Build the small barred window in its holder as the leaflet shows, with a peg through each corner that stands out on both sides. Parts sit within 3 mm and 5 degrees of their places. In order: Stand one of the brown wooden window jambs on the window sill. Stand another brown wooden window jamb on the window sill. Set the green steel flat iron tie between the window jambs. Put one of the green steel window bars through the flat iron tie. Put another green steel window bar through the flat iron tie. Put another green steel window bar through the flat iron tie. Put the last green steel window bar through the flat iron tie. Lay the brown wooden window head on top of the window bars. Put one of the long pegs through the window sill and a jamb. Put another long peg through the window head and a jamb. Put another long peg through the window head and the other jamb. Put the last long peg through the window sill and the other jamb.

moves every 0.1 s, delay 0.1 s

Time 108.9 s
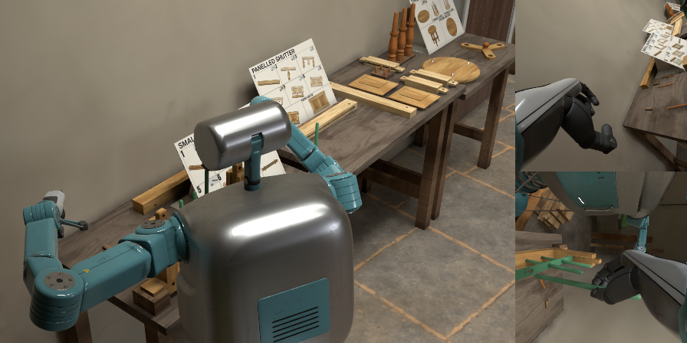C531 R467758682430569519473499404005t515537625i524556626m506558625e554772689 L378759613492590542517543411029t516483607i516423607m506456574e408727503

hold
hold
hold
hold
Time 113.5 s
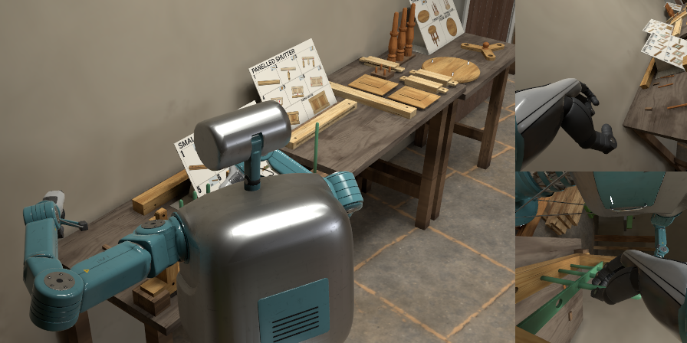C531 R467794682433572516473496404005t514537625i524556626m506558625e562790678 L378759613492590542517543411029t516483607i516423607m506456574e408727503

Rt500499500i500501500m500501500
R500500500t500499500i500502500
Rt500498500i500502500m500502500
R501498500t500498500i500503500m500503500
R505494499t501494500i500506500m500506500
R511488497t501493500i500508500m500507500
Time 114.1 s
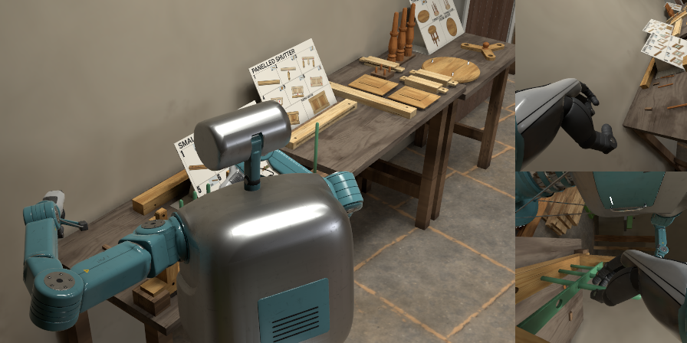C531 R468794682433573516473496404012t514534625i524559626m506561625e562790678 L378759613492590542517543411029t516483607i516423607m506456574e408727503

R514484496m500504500
R515484496i500503500
R512487497
R508491498
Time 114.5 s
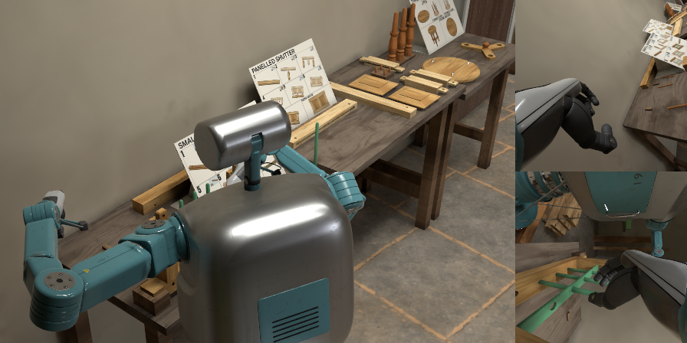C531 R473788681433572516473496404024t515528625i524566625m506567625e566788679 L378759613492590542517543411029t516483607i516423607m506456574e408727503

R504495499
hold
hold
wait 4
R504497500497501499500
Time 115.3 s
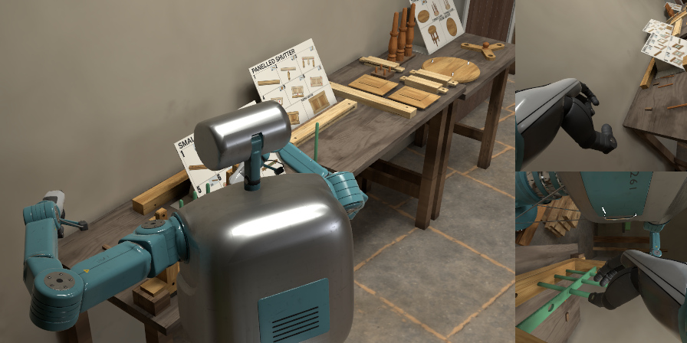C531 R475786680433572516473496404024t515527625i524566625m506567625e568787679 L378759613492590542517543411029t516483607i516423607m506456574e408727503

R508493499495503497500
R513489499492505494500
R516486499490506492500
R519483499488508490500
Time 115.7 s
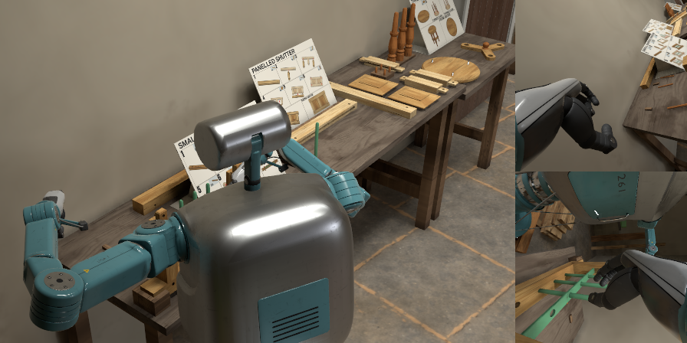C531 R479783680438578512468490406024t515527625i524566625m506567625e569785680 L378759613492590542517543411029t516483607i516423607m506456574e408727503

R521481498487509490500
R522481498487509490500
R522482499487509490500
R521482499487509489500
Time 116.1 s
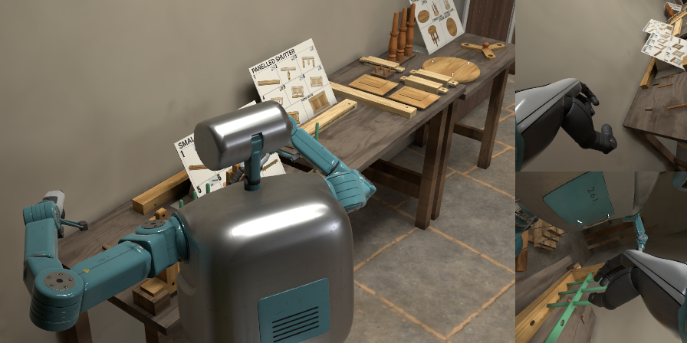C531 R488776679451587505454479414024t515527625i524566625m506567625e573780682 L378759613492590542517543411029t516483607i516423607m506456574e408727503

R521482499487510490500
R521482499487510490500
R522483499486510490500
R521483499486510491500e517485500
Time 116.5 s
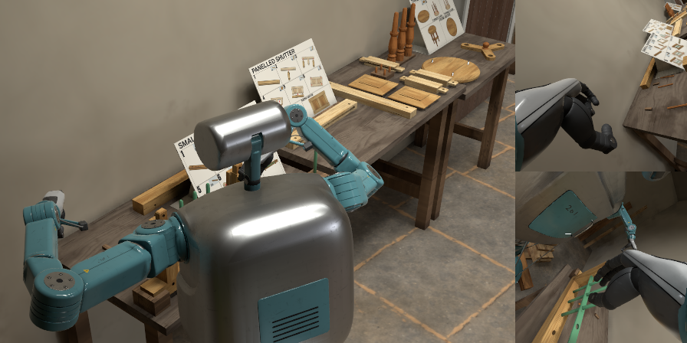C531 R498768678464593494439472426024t515527625i524566625m506567625e579774684 L378759613492590542517543411029t516483607i516423607m506456574e408727503

R521483499487510491500
R521483499487510491500
R521483499487510491500
R521484499487510492500
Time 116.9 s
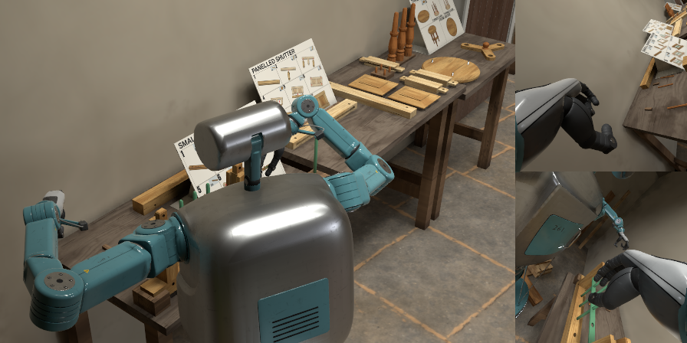C531 R507761677475595480425468442024t515527625i524566625m506567625e585768683 L378759613492590542517543411029t516483607i516423607m506456574e408727503

R519485499488510493500
R515488499491508494500
R511492500493505495500
R507495500495503497500
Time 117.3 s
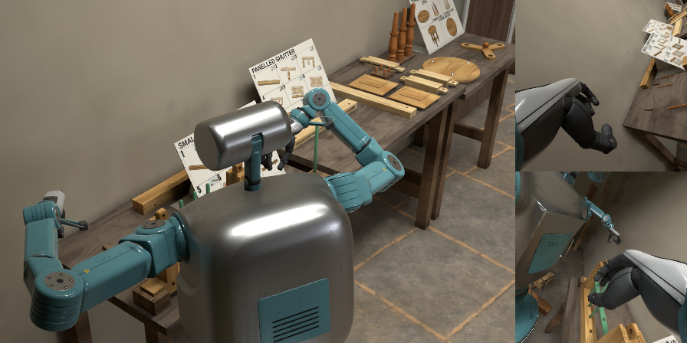C531 R514756676481593469416468457024t515527625i524566625m506567625e592764681 L378759613492590542517543411029t516483607i516423607m506456574e408727503

R505496500497502498500
hold
hold
hold
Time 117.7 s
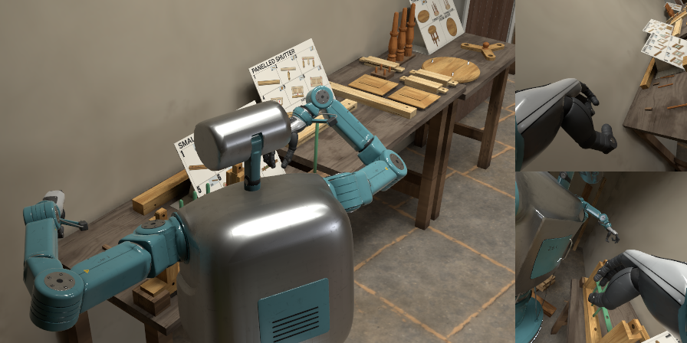C531 R516754676482592466414469460024t515527625i524566625m506567625e594763681 L378759613492590542517543411029t516483607i516423607m506456574e408727503

B500499501
B500494505
B501486511
B503479517
B505472523
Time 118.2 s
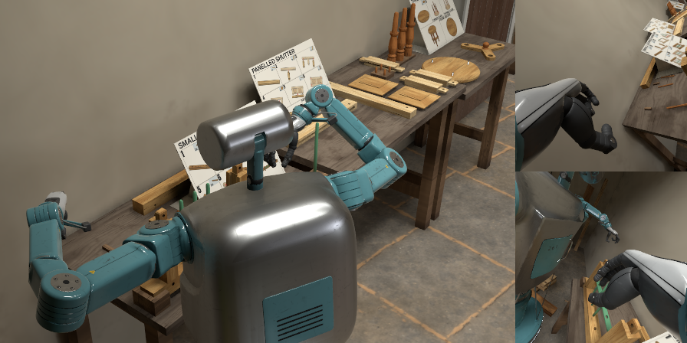C531 R517754678483592465415469458024t515527625i524566625m506567625e594763684 L381760611491590542519543412029t516483607i516423607m506456574e411727503

B505466529
B506460534
B507454538
B508448542
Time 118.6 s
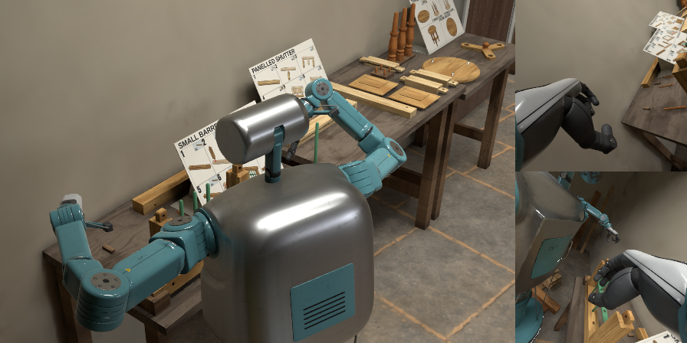C531 R521754688487592464419469450024t515527625i524566625m506567625e596763699 L391759609487590541528543414029t516483607i516423607m506456574e430727503

B509444546
B511440550
B511437553
B512434555
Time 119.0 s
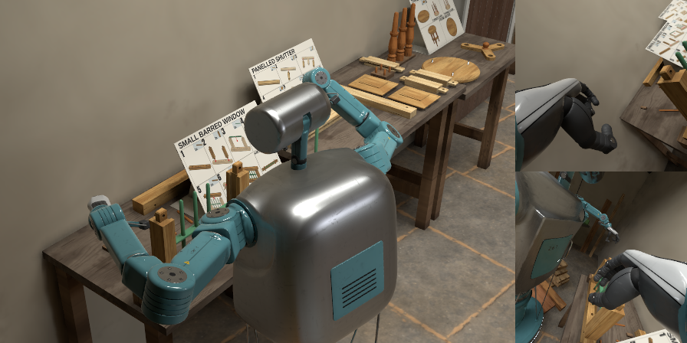C531 R525754704492592462427469439024t515527625i524566625m506567625e598763725 L408759607481590538540543419029t516483607i516423607m506456574e460727508

B512432556
B512430558
B513430559
B513430559
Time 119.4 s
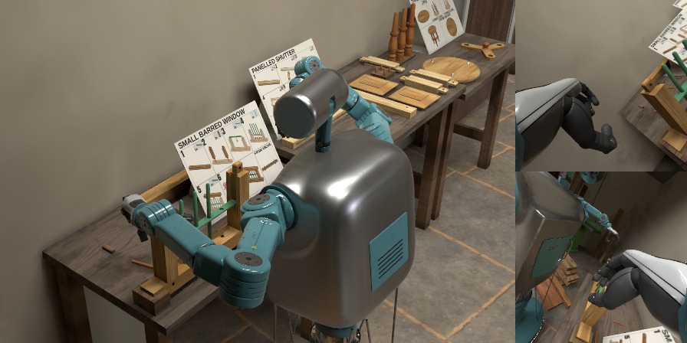C531 R526754724499592462439469427024t515527625i524566625m506567625e595763757 L428759608475590534553543427029t516483607i516423607m506456574e496727519

B512431558
B512432556
B512434555
B511437553
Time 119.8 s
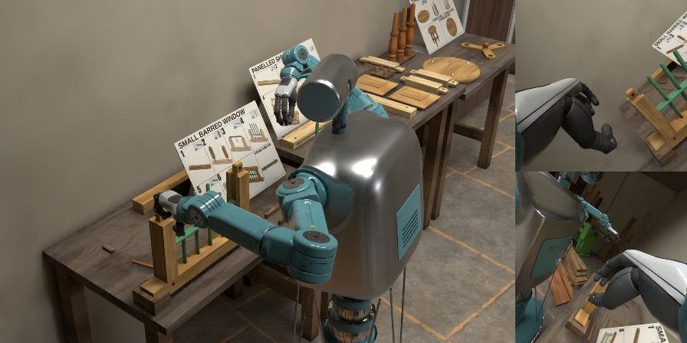C531 R524754744505592462452469418024t515527625i524566625m506567625e586763788 L447759613469590530565543437029t516483607i516423607m506456574e531727537

B510440550
B509444546
B508449542
B507455538
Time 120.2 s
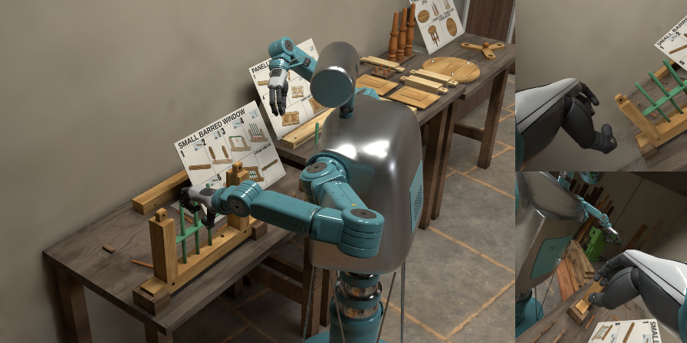C531 R519754760511592463465469412024t515527625i524566625m506567625e573763814 L463759619465590524574543448029t516483607i516423607m506456574e558727558

B506460533
B505466528
B504473522
B503480517
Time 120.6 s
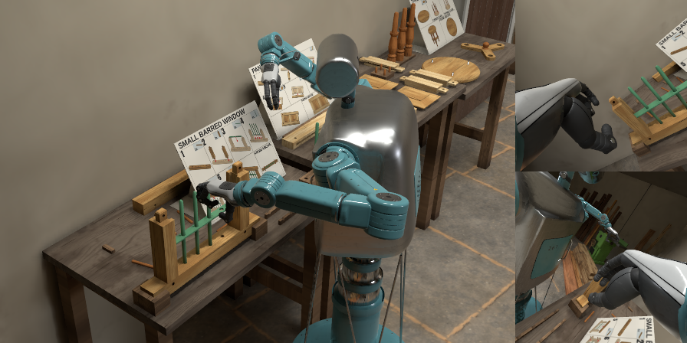C531 R515754771514592464474469409024t515527625i524566625m506567625e563763831 L473759625463590521578543455029t516483607i516423607m506456574e574727574

B502487511
B501493506
hold
hold
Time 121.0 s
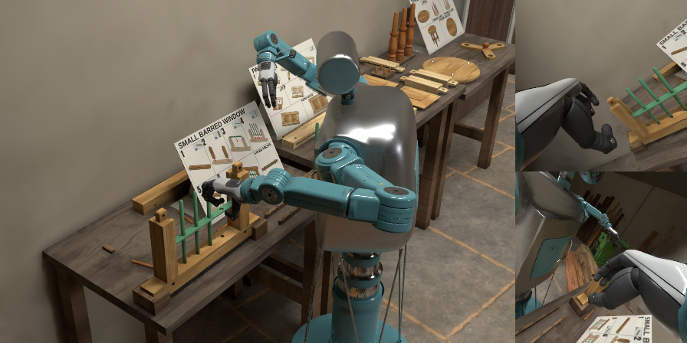C531 R513754773515592465476469408024t515527625i524566625m506567625e559763836 L476759626462590520580543457029t516483607i516423607m506456574e579727580

R504500507498503499500
R508500516495507497500
R512501524492511495500
R513501526490513493500
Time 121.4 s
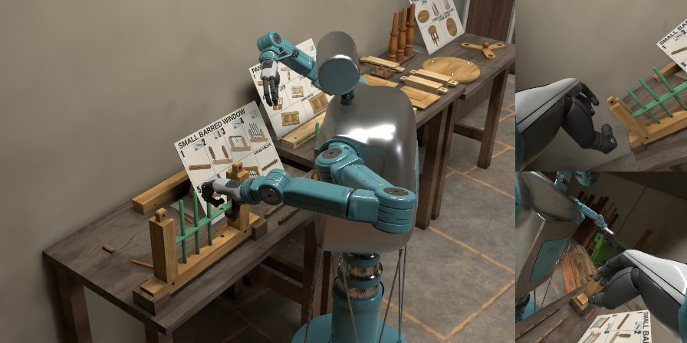C531 R516754777515590459469465411024t515527625i524566625m506567625e564762838 L475759626462590520580543457029t516483607i516423607m506456574e579727580

R512500525491513493500
R510499523492512493500e542483504
R510499521493512492500e531498499
R511502521493513490500e523516495
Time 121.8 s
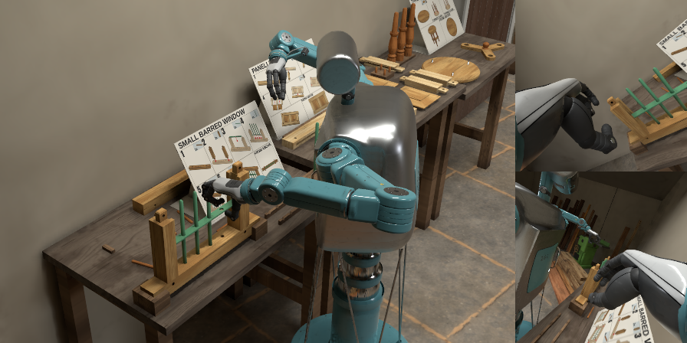C531 R520754787515582445450458424024t515527625i524566625m506567625e584757841 L476759626462590520580543457029t516483607i516423607m506456574e579727580

R514508522493514489500
R517515521494514488500
R521524519496514487500
R524534516498513486500
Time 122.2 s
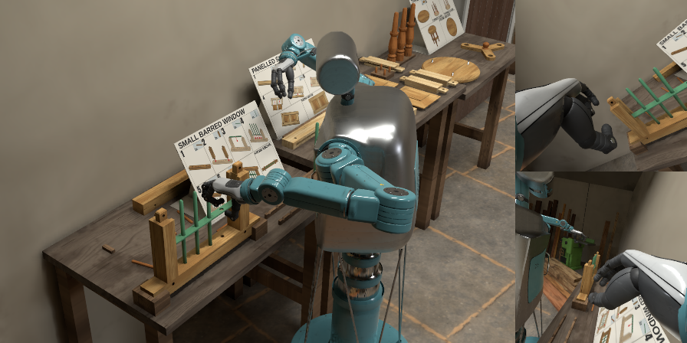C531 R526758795515574434430461440024t515527625i524566625m506567625e593768837 L475759626462590520580543457029t516483607i516423607m506456574e579727580

R526541515500513485500e532527477
R527544514500512484500e535519477
R528543514500512484500e533516476
R527543514500512485500e530515475
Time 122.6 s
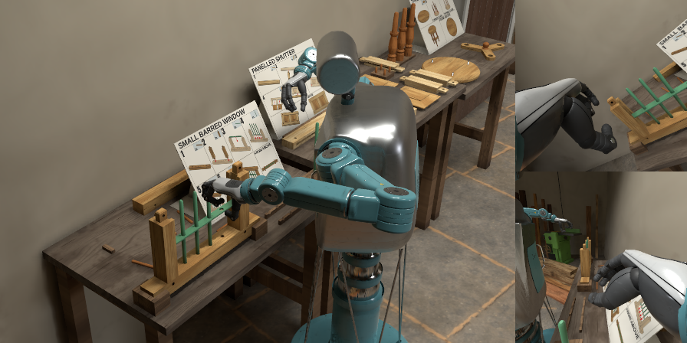C531 R537774802518569430413477456024t515527625i524566625m506567625e606781828 L476759626462590520580543457029t516483607i516423607m506456574e579727580

R525540514500512486500
R522536512500510487500
R518529509500508490500
R512520506500505493500
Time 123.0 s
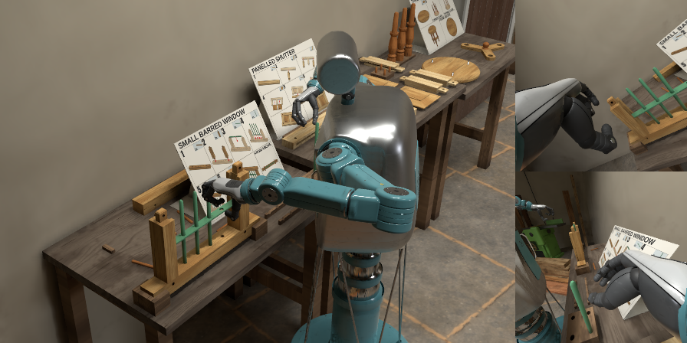C531 R548790807519565426404495471024t515527625i524566625m506567625e617786818 L476759626462590520580543457029t516483607i516423607m506456574e579727580

R507511504500503496500
hold
hold
hold
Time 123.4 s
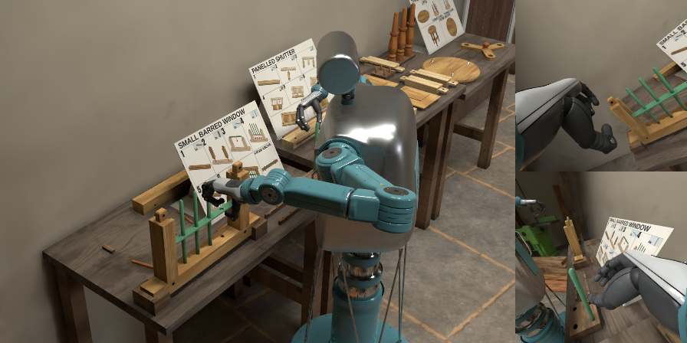C531 R550794808519564426403500475024t515527625i524566625m506567625e620787815 L475759626462590520580543457029t516483607i516423607m506456574e579727580

hold
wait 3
R503508491
R505515483501500500500
R506517479
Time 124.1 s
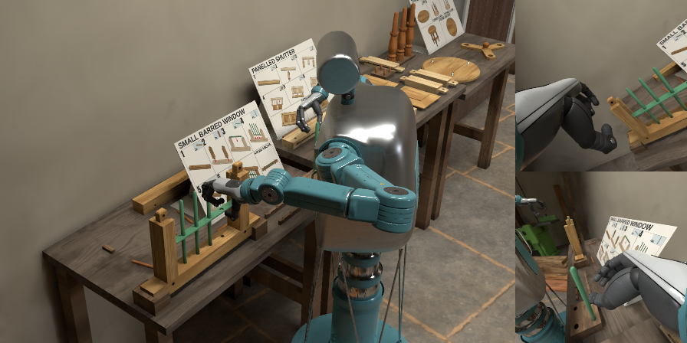C531 R551796806519564426403500475024t515527625i524566625m506567625e621787814 L475759626462590520580543457029t516483607i516423607m506456574e579727580

R505515481
R504514485
R503510489
R502505494
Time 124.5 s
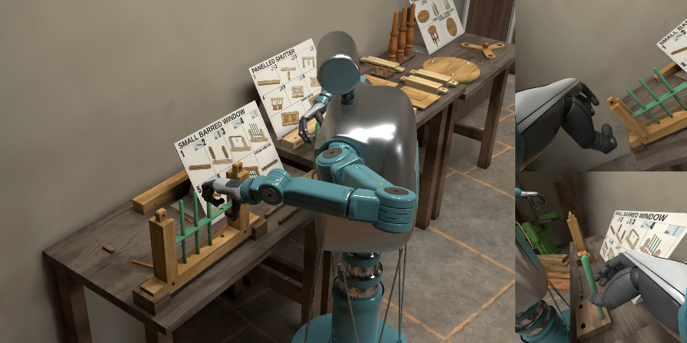C531 R553802799519565426403500475024t515527625i524566625m506567625e624790807 L475759626462590520580543457029t516483607i516423607m506456574e579727580

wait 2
R500500500
hold
Rt500506500i500495500m500495500
hold
Rt500506500i500494500m500495500
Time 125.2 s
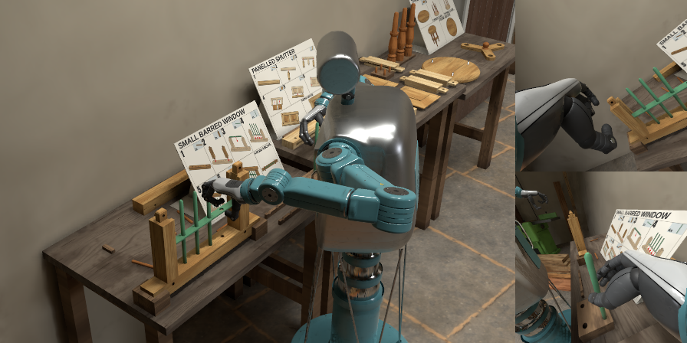C531 R553803798519565426403500475022t515528625i524565626m506566625e625791805 L475759626462590520580543457029t516483607i516423607m506456574e579727580

Rt500505500i500494500m500495500
Rt500505500i500494500m500495500
Rt500505500i500494500m500495500
Rt500500499i500499500m500497500
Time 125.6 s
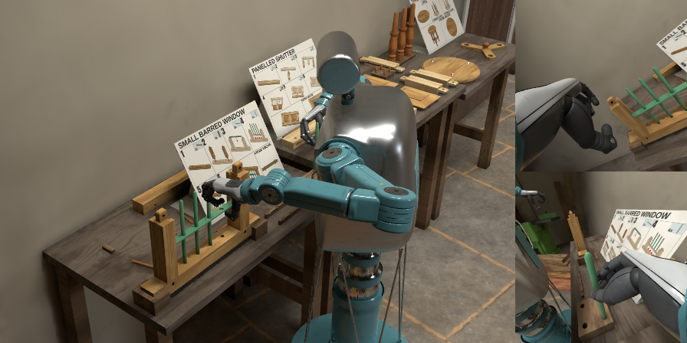C531 R553803798519565426403500475009t515535625i524558626m507559626e625791805 L475759626462590520580543457029t516483607i516423607m506456574e579727580

Rt500506498i499497499m500498499
Rt501511496i498495498m500497498
Rt501514495i498494497m499496497
hold
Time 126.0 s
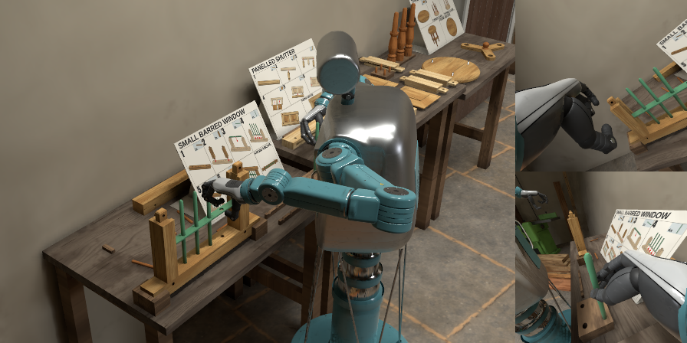C531 R553803798519565426403500475006t515536624i524557626m507558625e625791805 L475759626462590520580543457029t516483607i516423607m506456574e579727580

Rt502512496m499494497
Ri499493498m500494498
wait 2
R500490500
R500480500
R500473500
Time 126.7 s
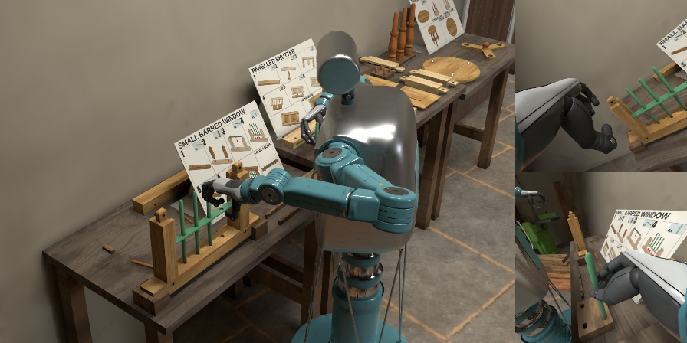C531 R553802798519565426403500475005t515537624i524556626m506557625e625791805 L475759626462590520580543457029t516483607i516423607m506456574e579727580

R497471498500499500500
R487472493500498500500
R474475487500497500500
R461482481499495501500
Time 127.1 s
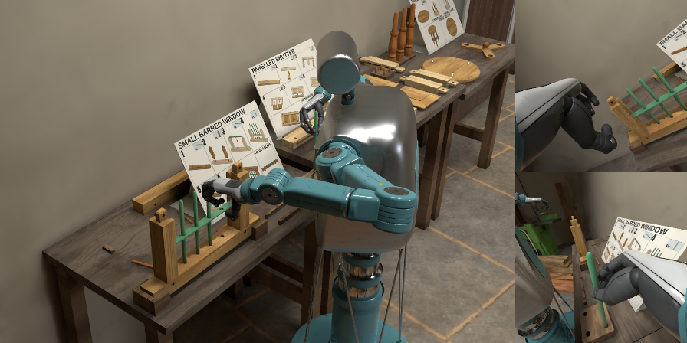C531 R551791796520565427404500474005t515537624i524557626m506557625e623788811 L476759626462590520580543457029t516483607i516423607m506456574e579727580

R453488476499494501500
R450490474499494502500
R449491474499495502500
R453492477499495502500
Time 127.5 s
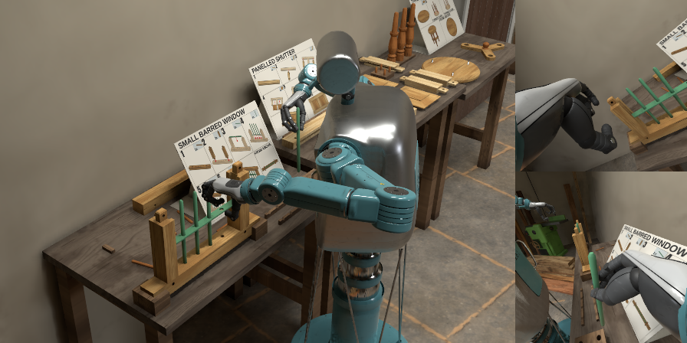C531 R533785787526565428406499465005t515537624i524556626m506557625e609782825 L475759626462590520580543457029t516483607i516423607m506456574e579727580

R458493479499496502500
R461493481499497502500
R462493482499497501500e454499506
R462493482499497501500e449517495
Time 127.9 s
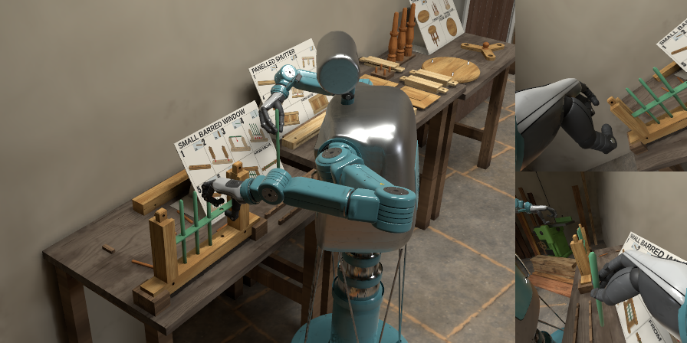C531 R516782778530564430409497458005t515537624i524556626m506557625e590773836 L475759626462590520580543457029t516483607i516423607m506456574e579727580

R459492478499496502500e442522487
R455490473500495501500e436517482
R454487468501495500500
R456485464501495500500
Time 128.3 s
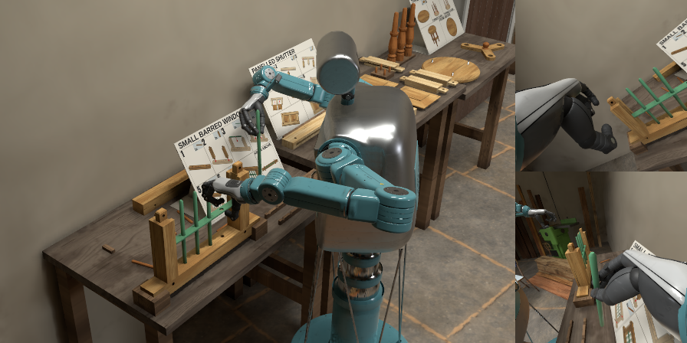C531 R499778769534564431412496452005t515537624i524556626m506557625e567779831 L475759626462590520580543457029t516483607i516423607m506456574e579727580

R459483461502495499500
R463481459502495498500
R467479456503495497500
R471478454503496496500
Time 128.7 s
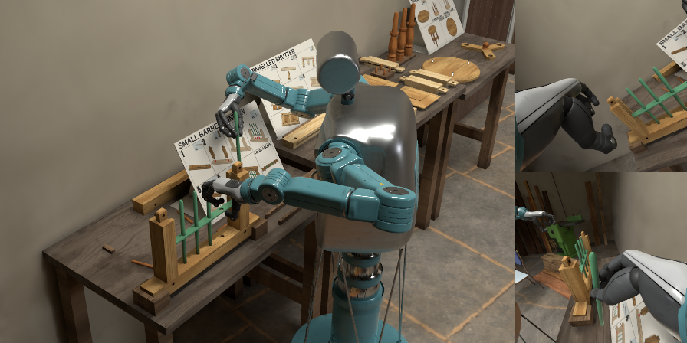C531 R483772753542565436416500445005t515537624i524556626m506557625e541778820 L475759626462591520580543457029t516483607i516423607m506456574e579727580

R475478452504496496500
R478479450504496497500
R482482448503495498500
R488485446501495500500e472480463
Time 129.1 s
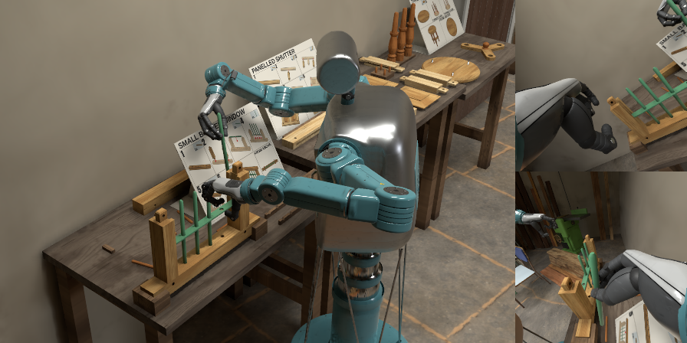C531 R472763734550565443421508440005t515537624i524556626m506557625e521769805 L475759626462590520580543457029t516483607i516423607m506456574e579727580

R495489444500495502500e480484468
R501492443499495504500e484489469
R506496447499496505500
R510499454498496506500
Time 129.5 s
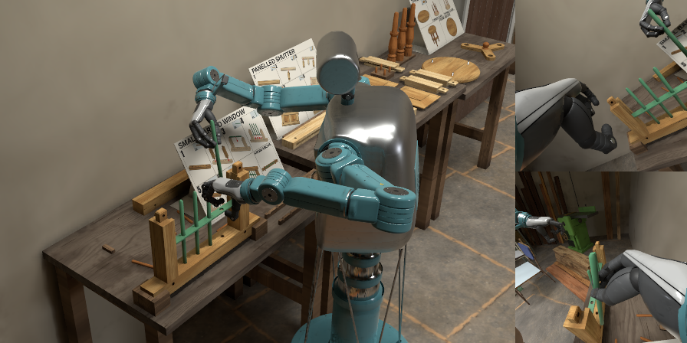C531 R470758711553567448426508434005t515537624i524556626m506557625e512761790 L475759626462590520580543457029t516483607i516423607m506456574e579727580

R510501466498497505500
R507501477498498504500
R504500488
Rt501511497
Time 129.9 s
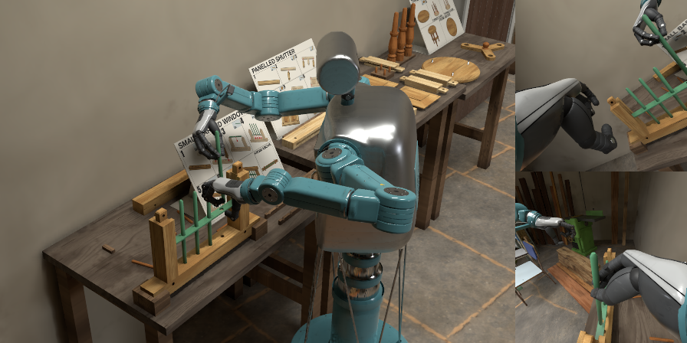C531 R473758696551570449428501430005t515537624i524556626m506557625e510762782 L476759626462590520580543457029t516483607i516423607m506456574e579727580

hold
hold
hold
hold
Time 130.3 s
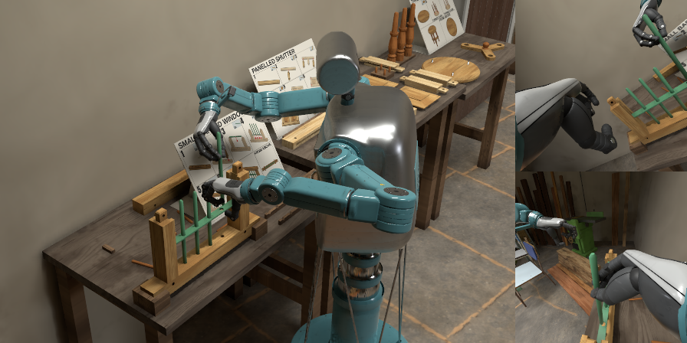C531 R474758695550570449429500430005t515536624i524556626m506557625e510762782 L475759626462590520580543457029t516483607i516423607m506456574e579727580

R500500500
hold
hold
hold
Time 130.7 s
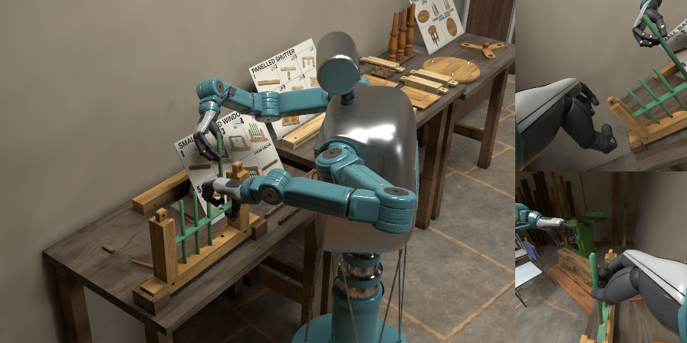C531 R474758695550570449429500430005t515536624i524556626m506557625e510763782 L475759626462590520580543457029t516483607i516423607m506456574e579727580

hold
R497503500
R495506500
R496506499
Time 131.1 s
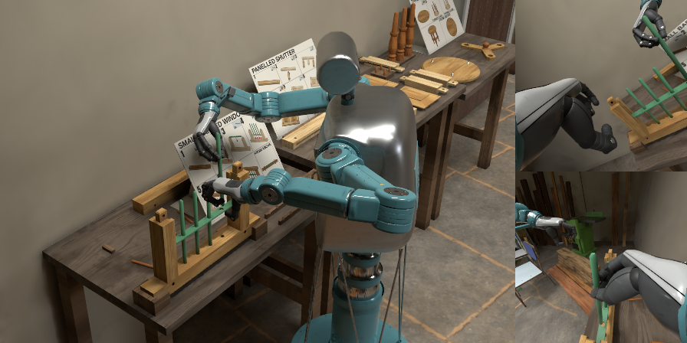C531 R473759695550570449429500430005t515536624i524556626m506557625e510763782 L475759626462590520580543457029t516483607i516423607m506456574e579727580

hold
R500500500
hold
hold
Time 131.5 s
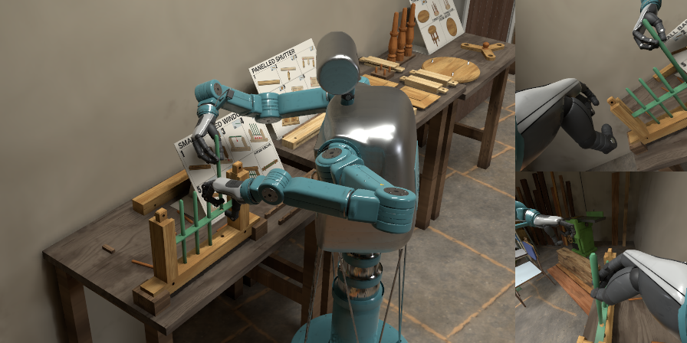C531 R472761694550570449429500430005t515536624i524556626m506557625e510763781 L475759626462590520580543457029t516483607i516423607m506456574e579727580

hold
hold
R500499502
R499498503
